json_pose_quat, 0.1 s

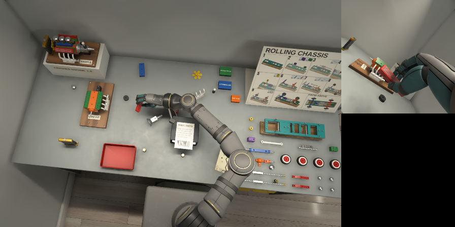R 513 258 107, 0 67 -75, 15 74 66, 12, tips 13 27 104, 18 52 105, 4 51 105. Base. Camera 139 89 1153, 31 3 -95, 11 -99 0
{"arm": {"position": [0.513, 0.258, 0.107], "rotation": [0.028, -0.071, -0.932, -0.355], "gripper": 0.012, "thumb": [0.013, 0.027, 0.104], "index": [0.018, 0.052, 0.105], "middle": [0.004, 0.051, 0.105]}, "base": [0.000, 0.000, 0.000]}

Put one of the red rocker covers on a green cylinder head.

{"arm": {"position": [0.515, 0.333, 0.107], "rotation": [0.016, -0.033, -0.930, -0.366], "gripper": 0.000, "thumb": [0.014, 0.041, 0.100], "index": [0.017, 0.044, 0.102], "middle": [0.004, 0.044, 0.102]}}
